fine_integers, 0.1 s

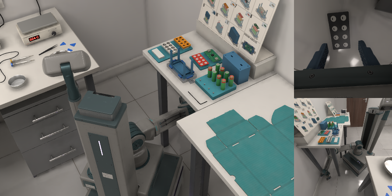R 646 -133 57, 0 -1 -100, -15 -99 1, 59. Base. Camera -922 -490 1899, 66 26 -70, 31 -95 -6
64578,-13325,5737,31236,-2392,13,5948,0,0,0

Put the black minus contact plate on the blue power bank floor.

64590,-13232,5374,31280,-2395,15,5548,31,0,5
